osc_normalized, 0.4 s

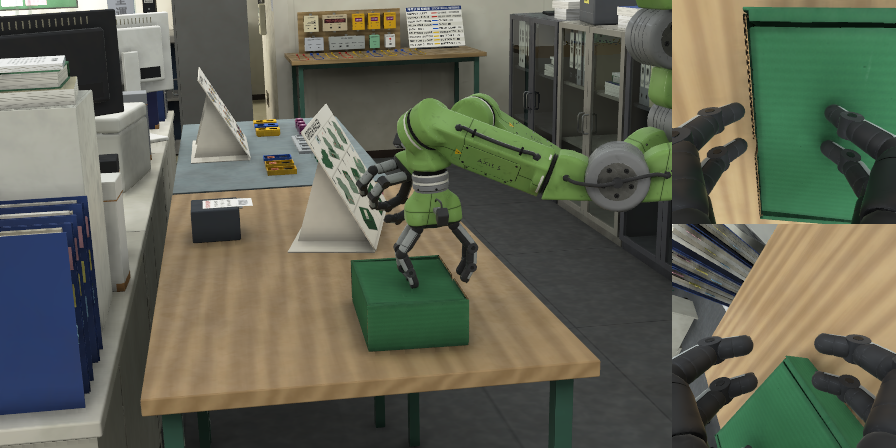R 634 -167 163, 77 1 -64, -49 -64 -59, 47, tips 18 -31 130, 18 32 130, -18 32 131, -18 -32 130. L 546 26 92, -6 -1 -100, 100 1 -6, 69, tips 19 43 145, 18 -42 145, -18 -43 145, -18 44 145. Base. Camera 814 1576 605, -6 -96 -26, -100 7 -4

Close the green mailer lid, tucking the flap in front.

[0.022, 0.060, 0.000, 0.047, 0.063, -0.083, 0.30, 0.000, 0.010, 0.007, 0.000, -0.007, 0.001, 0.000, -0.003, -0.001, 0.000, 0.003, 0.001, -0.021, 0.097, 0.265, 0.013, -0.133, 0.018, 0.04, -0.002, -0.037, -0.039, 0.000, 0.027, -0.044, 0.000, 0.031, -0.044, 0.000, -0.010, -0.043, 0.000, 0.000, 0.000]
